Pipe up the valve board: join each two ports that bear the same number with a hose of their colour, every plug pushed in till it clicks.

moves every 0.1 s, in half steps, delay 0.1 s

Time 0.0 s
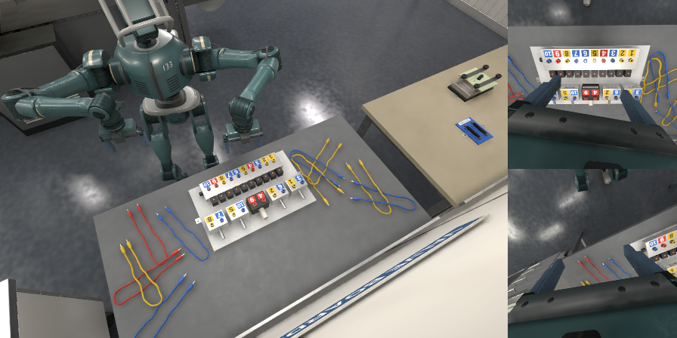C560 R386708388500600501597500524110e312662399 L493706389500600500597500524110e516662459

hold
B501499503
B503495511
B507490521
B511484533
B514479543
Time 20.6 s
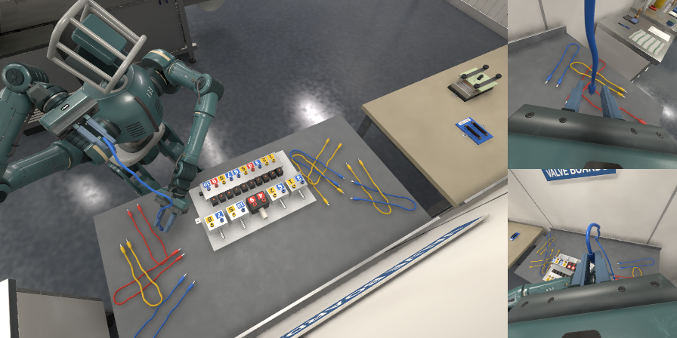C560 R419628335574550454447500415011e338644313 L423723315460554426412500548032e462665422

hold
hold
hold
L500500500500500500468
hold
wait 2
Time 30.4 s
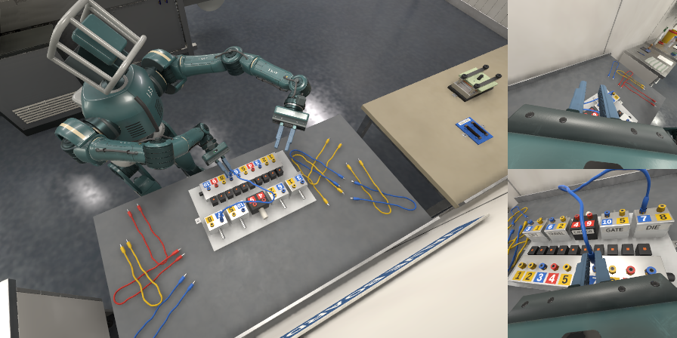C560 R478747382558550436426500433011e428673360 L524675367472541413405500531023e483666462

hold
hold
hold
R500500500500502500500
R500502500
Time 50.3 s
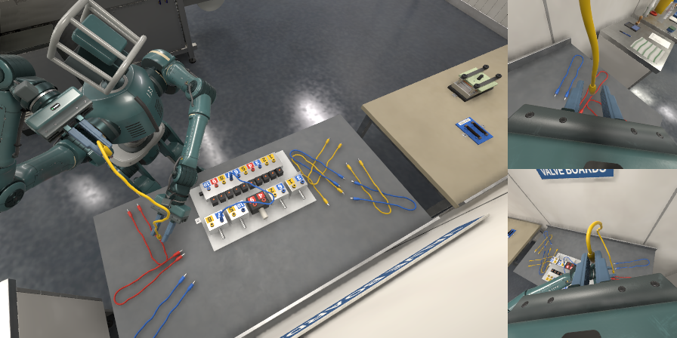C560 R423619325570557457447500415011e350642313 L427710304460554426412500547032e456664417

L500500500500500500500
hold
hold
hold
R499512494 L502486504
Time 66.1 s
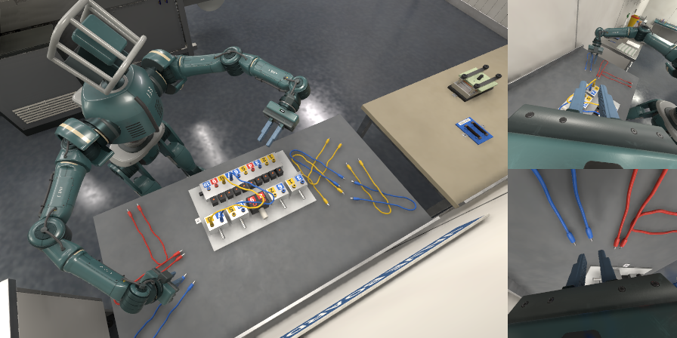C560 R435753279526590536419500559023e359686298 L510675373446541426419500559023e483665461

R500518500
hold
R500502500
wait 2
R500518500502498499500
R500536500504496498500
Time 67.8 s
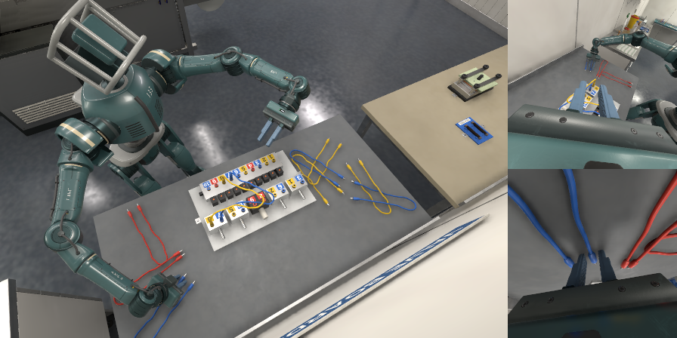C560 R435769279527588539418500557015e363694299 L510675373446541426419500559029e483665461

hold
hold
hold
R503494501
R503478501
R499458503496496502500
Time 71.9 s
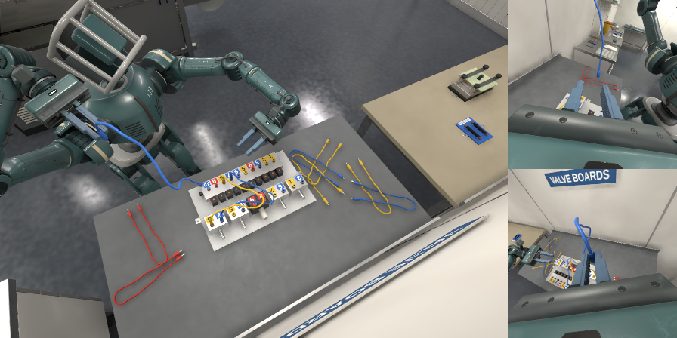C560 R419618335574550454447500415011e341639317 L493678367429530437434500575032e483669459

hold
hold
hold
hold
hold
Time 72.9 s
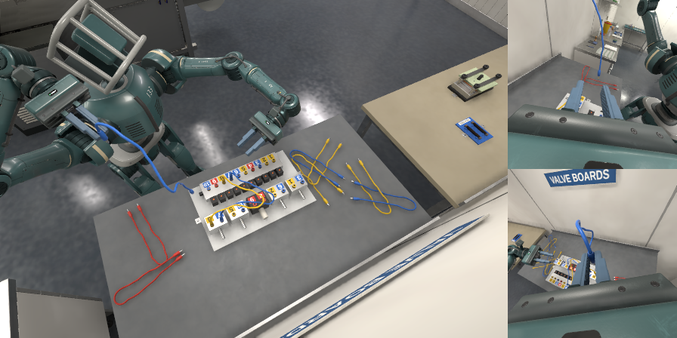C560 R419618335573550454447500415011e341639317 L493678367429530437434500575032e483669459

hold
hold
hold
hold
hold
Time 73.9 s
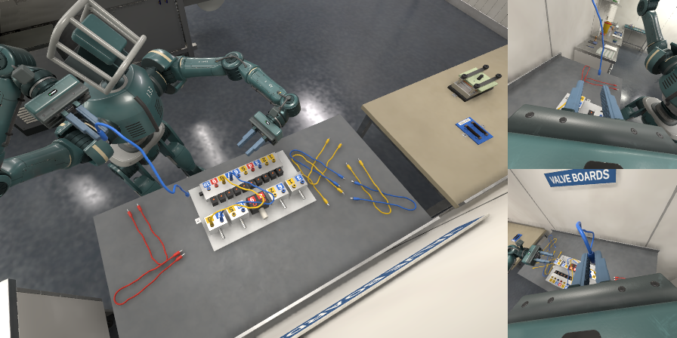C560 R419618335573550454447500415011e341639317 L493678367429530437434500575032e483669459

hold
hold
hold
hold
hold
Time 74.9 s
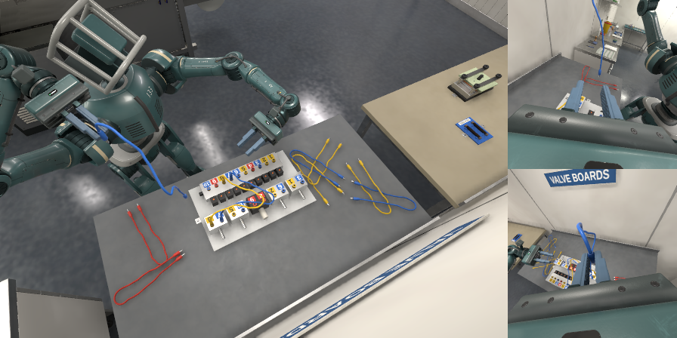C560 R419618335573550454447500415011e341639317 L493678367429530437434500575032e483669459

hold
hold
hold
hold
hold
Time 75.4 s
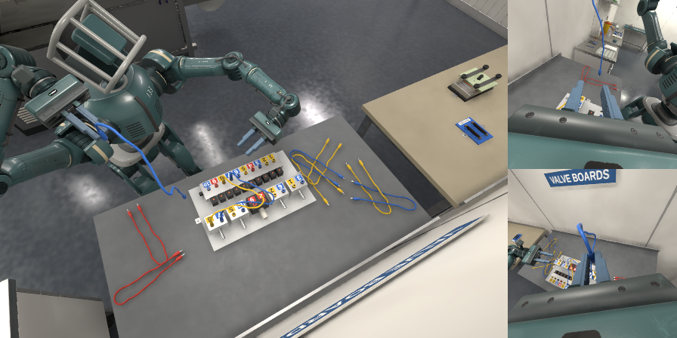C560 R419618335573550454447500415011e341639317 L493678367429530437434500575032e483669459

hold
hold
hold
hold
hold
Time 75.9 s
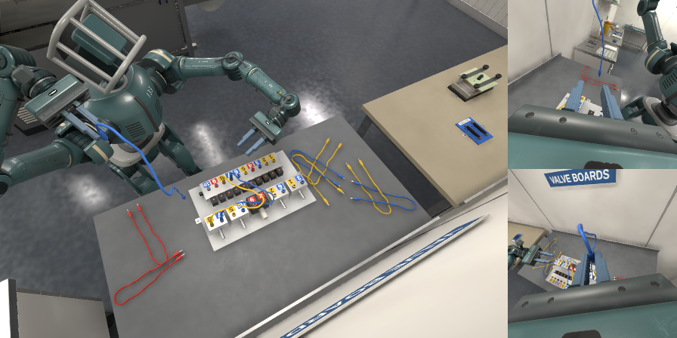C560 R419618335573550454447500415011e341639317 L493678367429530437434500575032e483669459

hold
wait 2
L480508492503496496500
L455516483507490492500
L425526474513484486500
R498500501 L406536468518478483500
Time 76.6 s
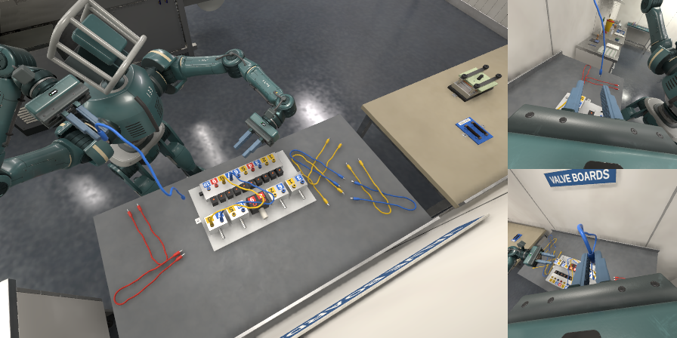C560 R419618335573550454447500415011e341639317 L489680366432534435431500573032e484667463

L398540466520476482500e481438533
L396540467520476482500
L398542466521476484500
L399544463520478487500
L409548458517482489500
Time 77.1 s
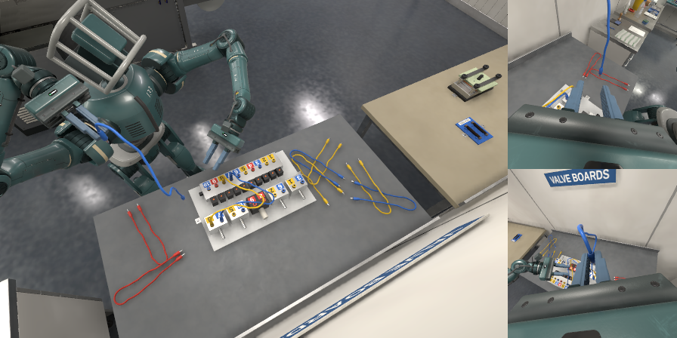C560 R419618335573550454447500415011e341639316 L461691356454556431417500555032e476648467

L422552451513486491500
L446548454509492495500
L467538463504496498500
L485522476
L494508489
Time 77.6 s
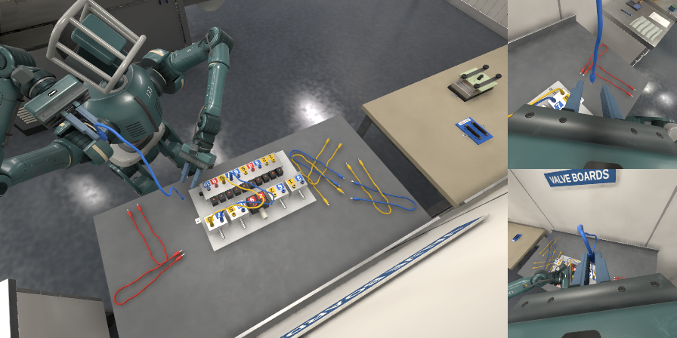C560 R419618335573550454447500415011e341639316 L445702345464564433412500547032e470643453

L498502496500500500500
hold
hold
hold
L493510490
L487520480
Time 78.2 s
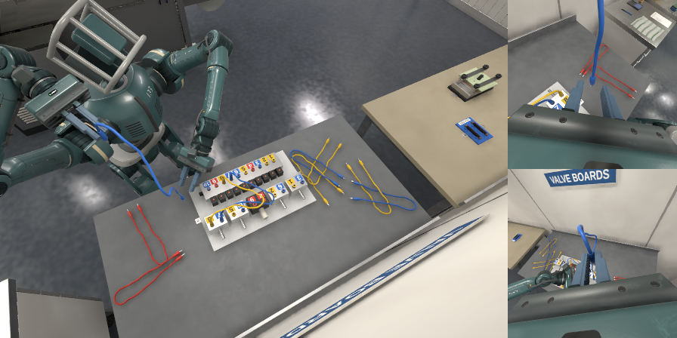C560 R419618335573550454447500415011e341639316 L445703344464564432412500547032e470644452

L483528473
L483528473
L486522478
L492514486
L496506493
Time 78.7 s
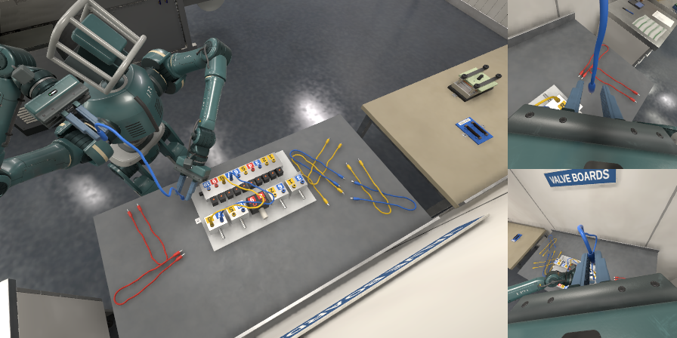C560 R419618335573550454447500415011e341639316 L441709338464564433412500547032e469647444

hold
hold
hold
L500500500500500500468
hold
hold
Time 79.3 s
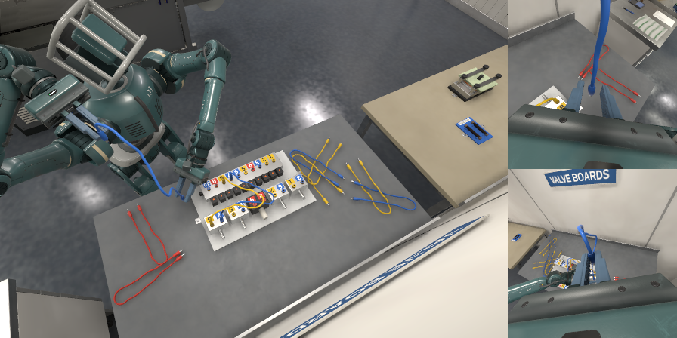C560 R419618335573550454447500415011e341639316 L441710338464564433412500547026e469647444

hold
hold
hold
R504512495 L503486501500498500500e490486503
R514532488 L506462503500496500500
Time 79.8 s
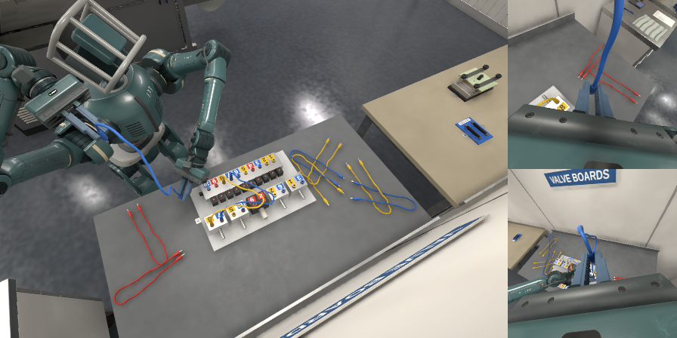C560 R419618335574550454447500415011e341639316 L441710338464564433412500547011e469647444

R528562476500504500500 L518432508500490500500
R539588468500506500500 L533406514498482501500
R548604463500506500500e495548469 L553400524496472502500
R549610460500504500500e494548472 L577416534494458501500
R547608461500504500500e498546474 L592446541494450501500
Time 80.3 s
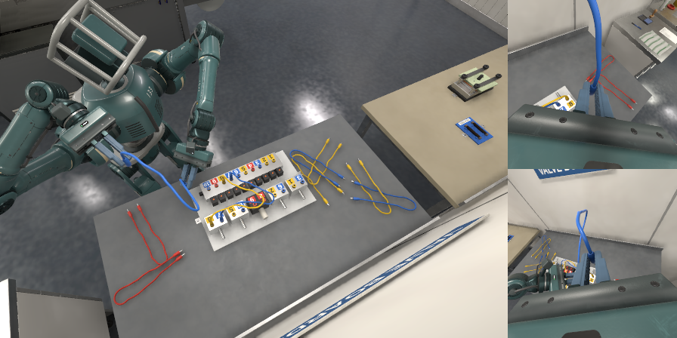C560 R428638328572550452444500417011e341647311 L450689342475563426405500532011e463636452

R547608461500506500500e505544475 L600472544494446501500
R549608460500506500500e511542478 L605506539494446501500
R549610460500506500500e509540479 L606540532493450499500
R547608461e515536485 L591572517495462498500
R546604462500504500500e517534484 L568594500497478499500
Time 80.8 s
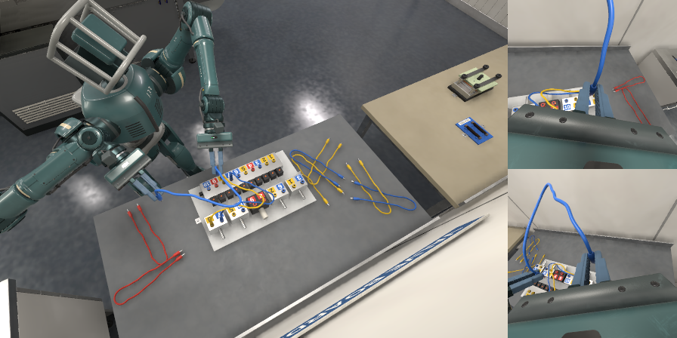C560 R440667318569550448440500420011e343659305 L476689352511557419401500486011e454625462

R538588469500504500500e518528488 L550608487500490500500
R526562477500504500500e514518492 L538612482
R514532488 L533612480
R507512496 L531610481
R502502499 L531606481
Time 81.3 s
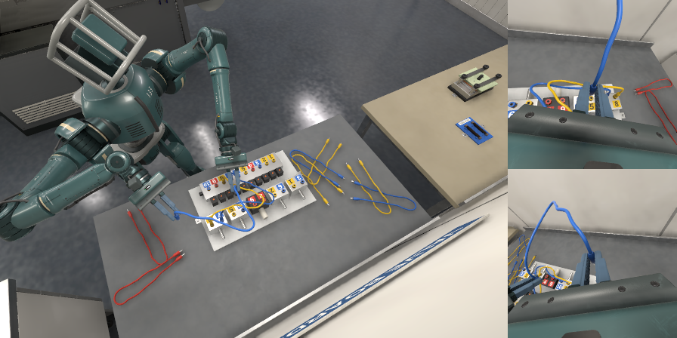C560 R447684312568550446438500421011e346665302 L488718348516557420402500480011e466639452

L531602481
L526584484
L518558491
L509532495
L504514498
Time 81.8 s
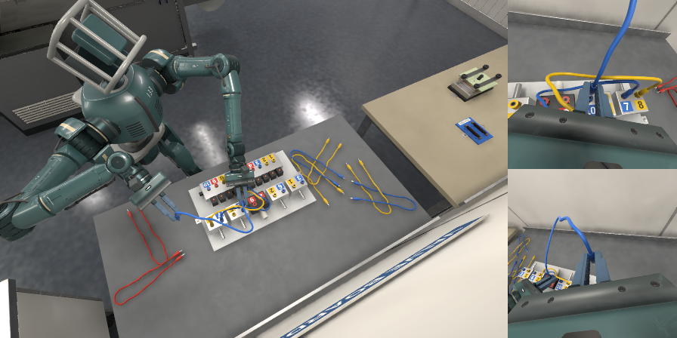C560 R448684312568550446438500421011e346665302 L494740344516557420402500480011e476660445

L502506499
hold
hold
hold
L495504498498500501500
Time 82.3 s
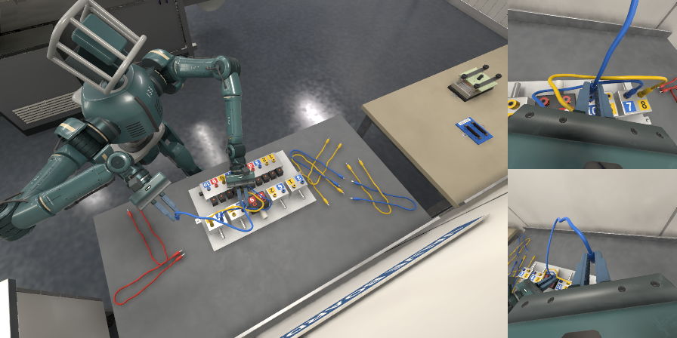C560 R447684312568550446438500421011e346665302 L495740344517557420402500480011e476661445

L491510496
L494516497497500499500
L497518499
L500520500
L500520500
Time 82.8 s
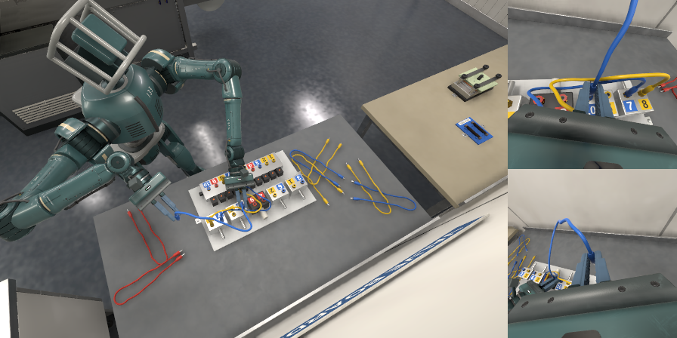C560 R447684312568550446438500421011e346665302 L493744344517556419402500480011e477663444

L500524500503500501500
L500532500
L502536499505500502500
L502540499
L502546499
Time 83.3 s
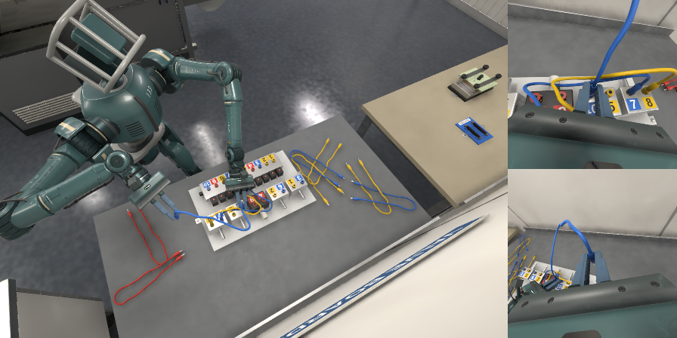C560 R447684312568550446438500421011e346665302 L493747344517556419402500480011e478667444

L502548499
L502550499
L502554499
L502542499
L500526500
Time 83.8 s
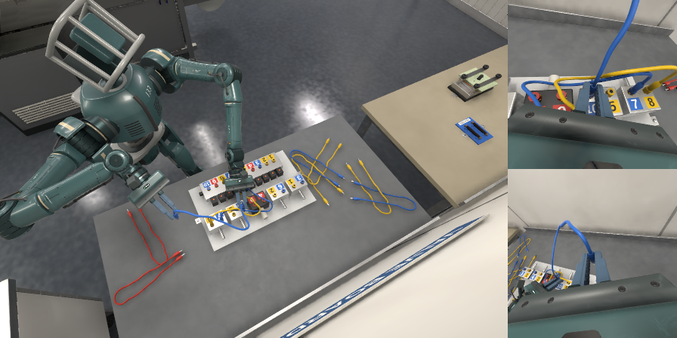C560 R446684313568550446438500421011e346665302 L493748343517554418402501480011e479669444

L500512500506500503500
L500500500504500503500
L500498500
hold
hold
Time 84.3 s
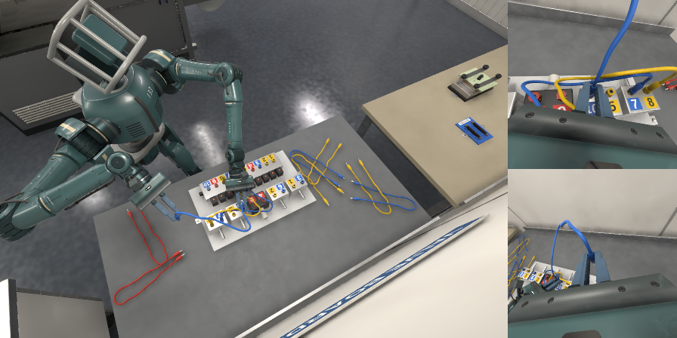C560 R448684312568550446438500421011e346665302 L493748343516556419402500480011e478667444

hold
L500500500500500500512
L499500503
L499494512
R500500504 L496484522
R502500526500506500500 L489470531503500501500
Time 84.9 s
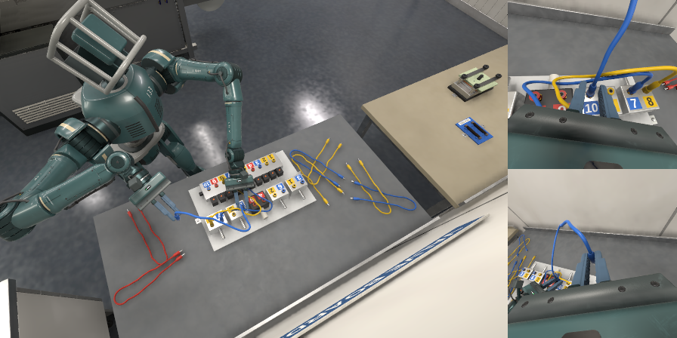C560 R447684312568550446438500421011e346665302 L493747344517556419402500480023e478666444

R504498554499510498500 L485456535508500502500
R509496590499516498500 L481438533515500503500
R512494616500520500500e620418547 L478422530522502504500
R514494628500522500500e637412570 L478406530525506505500
R513494631500522500500e630410596 L485394535525508505500
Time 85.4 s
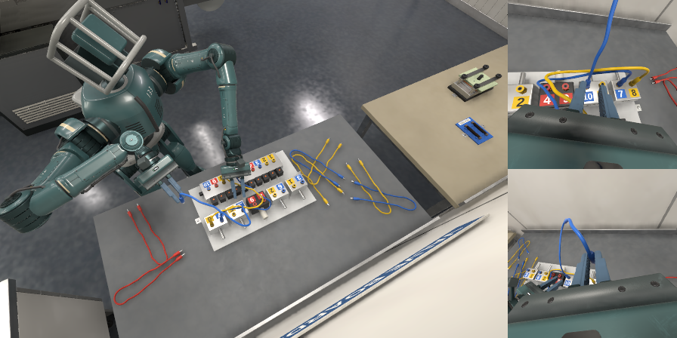C560 R449684329562550440430500428011e364654307 L489734352515564425402500480023e471648448

R513498631500522500500e606398627 L493388538524512503500e456430546
R511504628500522500500e579392657 L495384537522516504500e472450554
R510532617500520500500e567418659 L500384538519520501500e495476564
R510566599502516499500e568458645 L504384537514524501500e524504571
R508600562502510499500e567496605 L521396532500534500500e553538574
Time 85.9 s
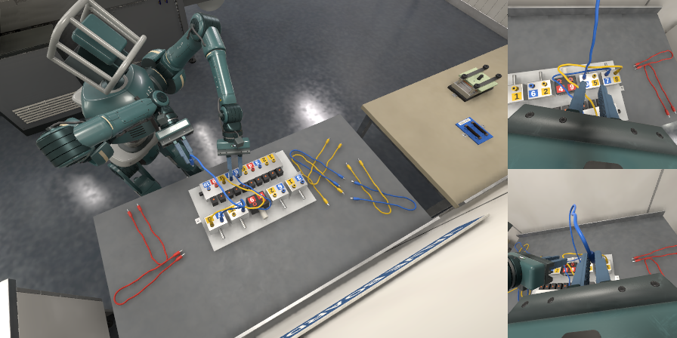C560 R452687364548549427417500445011e394628348 L487701363504579439400500495023e462632464

R506620528e569526565 L536410524485542501500
R504628507e571546539 L539432518473546505500
R500628500e575562526 L539448513468546508500
R500626500e576576519 L540462511465546512500
R503624501e570586517 L540468508465544514500
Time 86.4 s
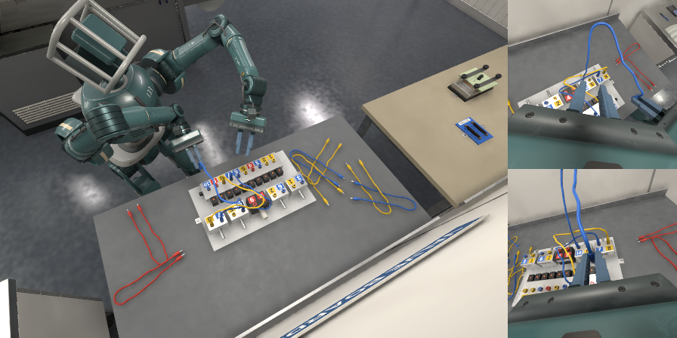C560 R453718370546550426415500448011e413640360 L495681368476567430405500532023e478649474

R502618499e564598505 L538474507466540518500
R500608500e556608490 L533478507470536516500
R500582500e539594484 L525484505478528514500
R500554500e522562490 L515490503485520510500
R500528500e510534493 L505494502
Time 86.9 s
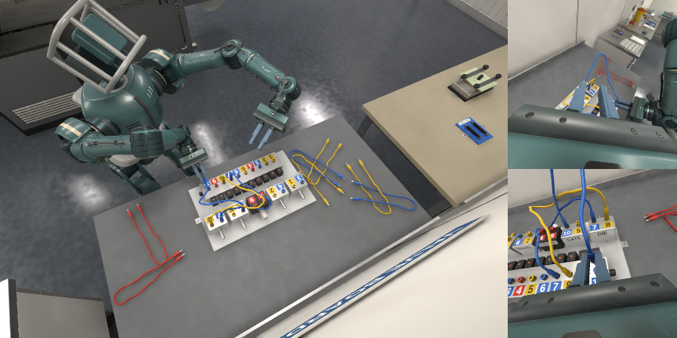C560 R453744370546550426415500447011e424661359 L504676370448545427419500558023e483663465

Re504520491 L500496500496502502500
R500502500
hold
hold
hold
